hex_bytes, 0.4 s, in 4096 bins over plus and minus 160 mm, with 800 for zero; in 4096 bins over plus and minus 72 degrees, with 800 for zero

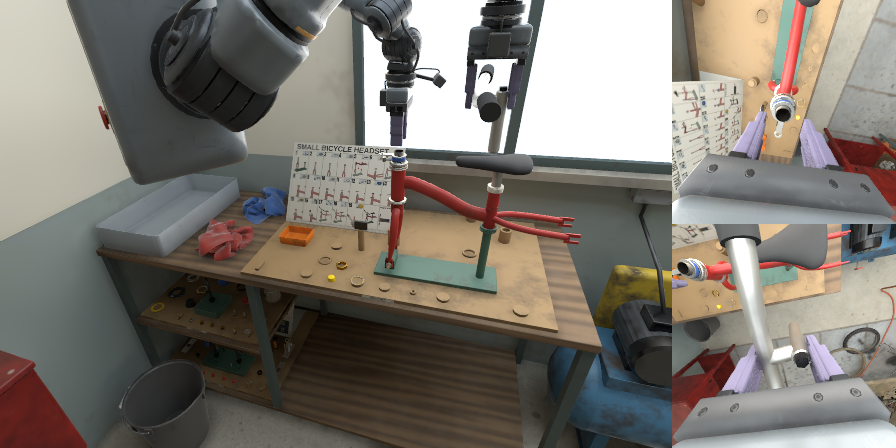R 274 158 695, 1 100 0, 95 -1 -33, 61. L 141 281 898, 0 100 0, -31 0 -95, 49. Base. Camera 698, -3 50 86, 100 6 0

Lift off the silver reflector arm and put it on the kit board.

8008008008008008007518207F38818007FE81B7A8800800800
